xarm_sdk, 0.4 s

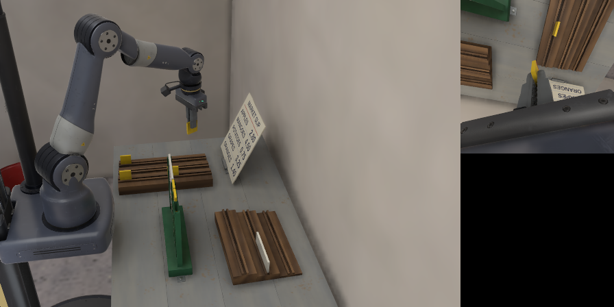R 446 257 279, 1 0 -100, -50 87 0, 5. Base. Camera 295 -1202 1135, 16 82 -55, 98 -18 2
arm.set_servo_cartesian([446.3, 256.7, 278.7, -180.0, 0.4, -150.0])
arm.set_gripper_position(36)
base.move(0.0, 0.0, 0.0)

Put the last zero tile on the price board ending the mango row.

arm.set_servo_cartesian([422.2, 152.8, 303.7, -179.9, 0.0, -133.2])
arm.set_gripper_position(0)
base.move(0.0, 0.1, 0.0)
